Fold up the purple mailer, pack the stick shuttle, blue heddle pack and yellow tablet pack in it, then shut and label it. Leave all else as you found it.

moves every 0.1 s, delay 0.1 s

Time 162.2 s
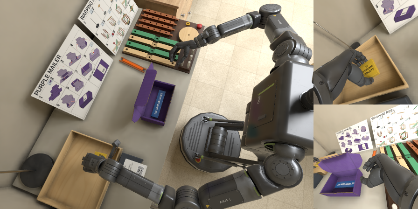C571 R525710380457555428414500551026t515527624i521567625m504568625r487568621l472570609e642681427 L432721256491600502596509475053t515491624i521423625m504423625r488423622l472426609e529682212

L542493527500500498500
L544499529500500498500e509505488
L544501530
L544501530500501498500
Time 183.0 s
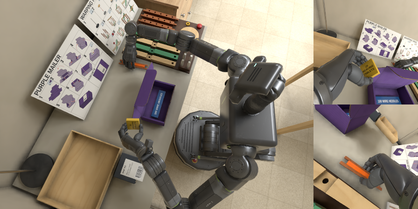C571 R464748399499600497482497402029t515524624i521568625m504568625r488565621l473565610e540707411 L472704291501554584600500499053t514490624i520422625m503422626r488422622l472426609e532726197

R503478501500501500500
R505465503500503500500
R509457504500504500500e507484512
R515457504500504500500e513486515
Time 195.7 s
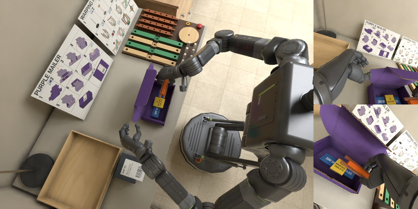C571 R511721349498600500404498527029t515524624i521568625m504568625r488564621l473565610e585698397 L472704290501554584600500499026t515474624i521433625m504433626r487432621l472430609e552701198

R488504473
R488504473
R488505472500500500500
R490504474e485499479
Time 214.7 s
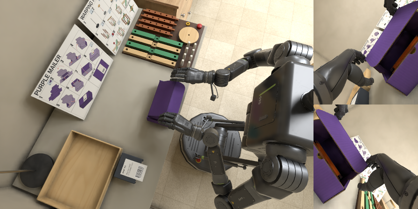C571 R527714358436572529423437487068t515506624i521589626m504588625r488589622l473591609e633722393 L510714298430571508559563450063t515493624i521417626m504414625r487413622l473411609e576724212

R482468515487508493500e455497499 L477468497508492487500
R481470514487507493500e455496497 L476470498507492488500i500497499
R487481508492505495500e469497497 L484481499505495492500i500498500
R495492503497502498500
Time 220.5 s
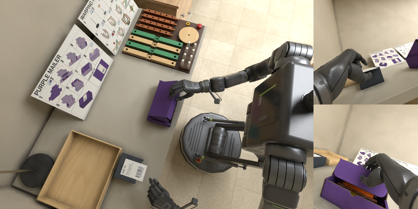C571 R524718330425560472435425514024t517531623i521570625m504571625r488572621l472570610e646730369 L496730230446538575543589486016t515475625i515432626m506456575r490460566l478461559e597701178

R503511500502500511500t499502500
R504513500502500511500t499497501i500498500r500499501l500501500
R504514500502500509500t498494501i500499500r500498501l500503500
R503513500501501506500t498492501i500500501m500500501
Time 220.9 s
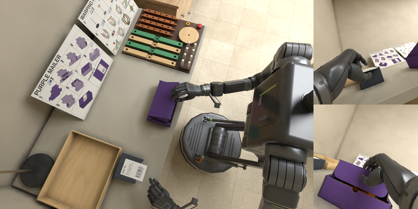C571 R526722329416548473448415511022t517532623i521569625m504570625r488571621l472569610e654731356 L496730230446538575543589486016t515475625i515432626m506456575r490460566l478461559e597701178

R502508501500501500500t498487501i500505500m500504501r500503500l500507500
R501504501498500492500t498484501i500509500m500509501r500508500l500509500
R501500501497500486500i500509499m500509500
R502499501496500485500t500496500i500504499m500505499e489497541
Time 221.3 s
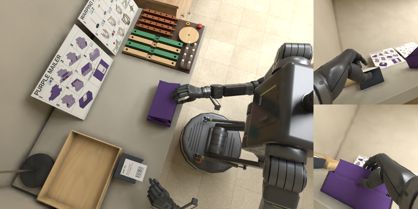C571 R528725329418551473444418512045t514516624i521576626m504576626r488576622l472578610e654730360 L496730229446538575543589486016t515475625i515432626m506456575r490460566l478461559e597701178

R503498501496500485500t501501500m500500499
R502498501497500484500t501503500i500498500m500498500
R503501500497500487500t501496500i500505500m500504500r499505500l500506500
R506507499498500493500t500494500i500506501m500506500r499506499l500505500
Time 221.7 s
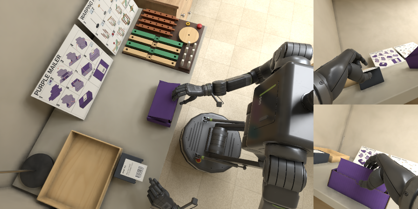C571 R529725329431567470428433516048t515516624i521578625m504580625r488581622l472580610e647729374 L496730230446538575543589486016t515475625i515432626m506456575r490460566l478461559e597701178

R506508499m500506500r499506499l500505499
R503505500i500502500
R500502501500500500500r500499500l500502500
Rm500498500
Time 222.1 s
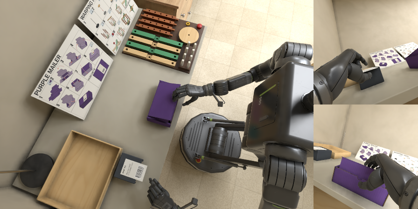C571 R531727328434569470425436517062t515510624i521585625m504588625r487589621l472586609e649728374 L496730230446538575543589486016t515475625i515432626m506456575r490460566l478461559e597701178

Rm500497500r500497500
Rr500496500
Rm500496500r500495500
hold
Rm500496500r500495501
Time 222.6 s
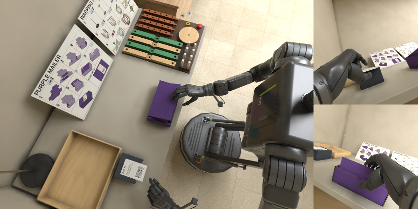C571 R531727328434569470425435516061t515509624i521585625m504586625r487587621l472587609e649728374 L496730230446538575543589486016t515475625i515432626m506456575r490460566l478461559e597701178

R500500501m500496500r500495501 L499500503
hold
L499499502
Rr501496500 L499499501
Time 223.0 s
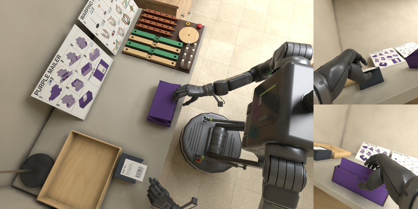C571 R531727328434569470425435516060t515509624i521585625m504584626r487585622l472587609e649728374 L496731230446538575543589486016t515475625i515432626m506456575r490460566l478461559e597701178

hold
R500502501m500498499
R500509501r500497499
R501517501
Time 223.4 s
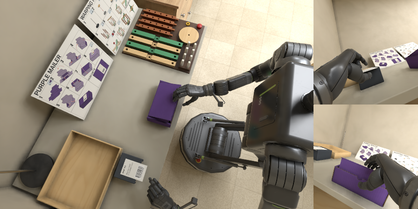C571 R532727328434569470426435516060t515509624i521585625m504584625r488585622l472587609e650728373 L496731230446538575543589486016t515475625i515432626m506456575r490460566l478461559e597701178

R502522500
R502522500
R501515501m500502501
Rr499498500
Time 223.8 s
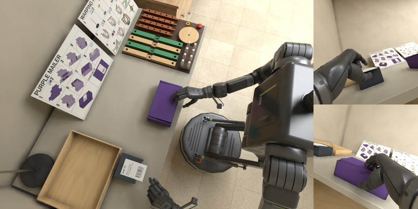C571 R533736328434569470426435516059t515509624i521584625m504583625r488585621l472587609e654729369 L496730230446538575543589486016t515475625i515432626m506456575r490460566l478461559e597701178

hold
hold
R500480501r499497501 L484505511t500498500i500501500
R502461501 L470510520
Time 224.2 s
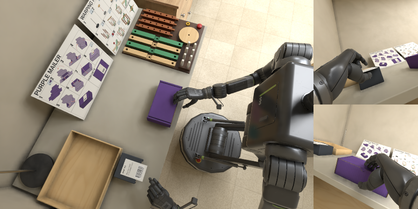C571 R533733328434569470425435516060t515509624i521584625m504584626r487583621l472587609e653728370 L494731231446538575543589486015t515475625i515433626m506456575r490460566l478461559e595703179

R501469501r500501500 L470507520
R500489501 L481503513
Rr500502500 L492500507
hold
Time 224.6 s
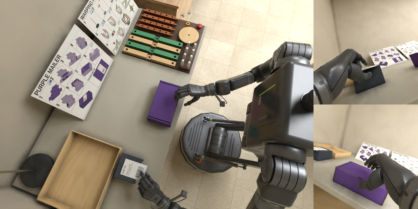C571 R533725328434569470425436516060t515509624i521584625m504584626r487584622l472587609e651728373 L485734237446538576543589486013t516473625i515433626m506456575r490460566l478461559e587707184

hold
L499499501t500496500i500503500
Lt499494500i500506500
Lt499494500
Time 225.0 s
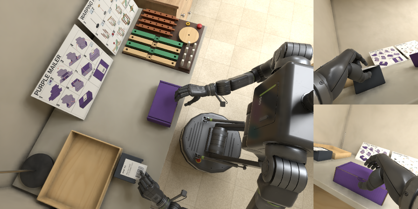C571 R534725328434569470425436516060t515509624i521584625m504584626r487585622l472587609e651728373 L485733238446538575543589486009t515470625i516436626m506456575r490460566l478461559e587707184

Lt499494500i500506500
Lt500494500i500506500
Lt500494500i500506500
R499500501 Lt500494500i501507500
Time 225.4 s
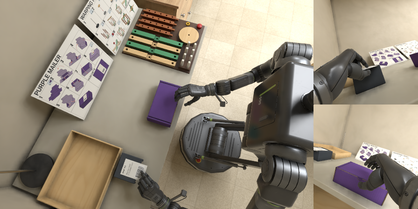C571 R534725328434569470425436516060t515509624i521584625m504584626r487585622l472587609e651728373 L485733237446538575543589486000t515463625i516443626m506456575r490460566l478461559e587707184

Lt500496499
Lt501487495i502513495m500500499r500500499
Lt503473488i505526487m500500497r500500497l501500498
Lt505463479i508537476
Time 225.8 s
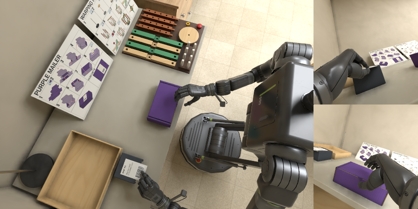C571 R533725328434569470425436517060t515509624i521584625m504584626r487585622l472587609e651728373 L485733238446537576543589486000t515458624i516447626m506456573r490460565l479461559e587707184

Lm500500497r500500497l501500497
Lm500500497r500500497
Li508536477m500500497l501500498
Lm500500497r500500497l500500498
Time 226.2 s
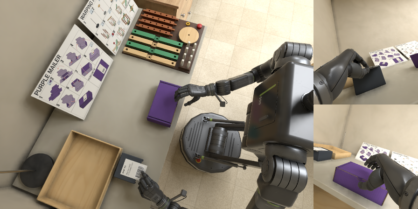C571 R533725328434569470425435516060t515509624i521584625m504584626r487585622l472587609e651728373 L485733238446537576543589487000t515457624i517447625m506456569r490460561l479461556e587707184

R499500502
R498500503 Lt506466480m500500497r500499497l500500498
hold
Lm500500497r500499498l500499498
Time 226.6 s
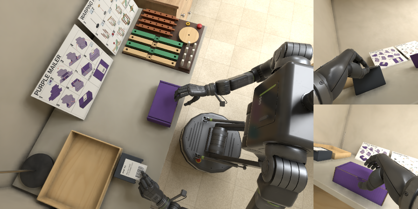C571 R533725328434569470425436517060t515509624i521584625m504584626r487585622l472587609e651728373 L485733238446537576543589487000t515457624i516447625m506456566r490459558l479461553e587707184

hold
hold
R494496506504494497500t500505500i500494500m500494500r500494500l500495500 L501497500m500499498r499499499l500499499
R489492512508488495500t500511500i500488500m500489500r500489500l500489500 L503492500500500500500
R487491516509486494500t500512500i500488500m500488500r500488500l500489500 L507484498501500504500
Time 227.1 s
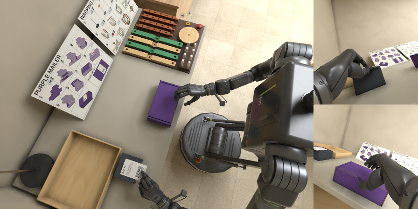C571 R532724329437571469423437509054t515512624i521581625m504581626r487581622l473583610e643725385 L485732238446537576543589487000t515456623i517448625m506456563r490459557l478459552e587706183

R489491515510485493500t500511500i500489500m500489500r500489500l500490500 L511478497502500509500r500498499
R489491514510485493500t500505500i500495500m500494500r500494500l500496500 L511471497503500511500e513503500
R488491515510486494500t500503500i500496500m500496500r500497500l500496500 L510465500503500510500
R488491515509486494500t500499500i499500500 L509461511502500507500
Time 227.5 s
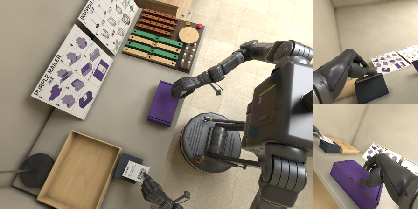C571 R527721335452582468418445483030t515523625i521569625m504569626r487569622l473573610e626709408 L489721236442528576532594490000t514455623i517448625m506455563r490457556l478459551e593706182

R488490515509485493500t501506498i500496499m500497499 L508461524
R488491515509485493500t500502500i500499500m500500499 L512473537501500502500
R487491515509486494500t500505499i500498499m500499499 L517487547
R488492514509486494500t500509498i500496499m500498499 L520497551501500501500
